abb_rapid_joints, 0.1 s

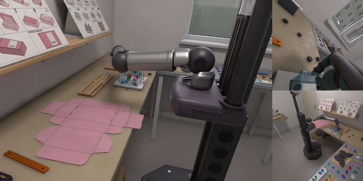R joints 5 100 -89 65 48 60 60, 433 -496 835, -28 -16 -95, -42 -87 26, 0, tips 7 42 122, 25 50 126, 8 59 127, -10 43 56, -22 41 51. Torso joints 681. Base. Camera 174 812 1294, 16 -89 -42, -97 -21 7
MoveAbsJ [4.9,99.7,-88.6,64.7,48.1,59.7,60.0], vmax, fine, tool0;
g_MoveTo 0.0;
Set_thumb [7.1,42.2,121.7];
Set_index [24.8,50.3,125.6];
Set_middle [7.7,59.1,127.3];
Set_ring [-9.9,43.0,55.9];
Set_little [-21.7,41.4,51.0];
Set_torso [681.2];
Set_base [0.0,0.0,0.0];

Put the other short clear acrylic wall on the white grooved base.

MoveAbsJ [1.6,103.2,-90.1,67.7,47.9,57.2,64.6], vmax, fine, tool0;
Set_thumb [14.1,56.1,116.7];
Set_index [22.0,43.4,122.8];
Set_middle [5.8,49.1,123.3];
Set_ring [-10.1,43.3,55.7];
Set_little [-21.1,40.5,51.7];
Set_base [0.0,-0.1,0.0];
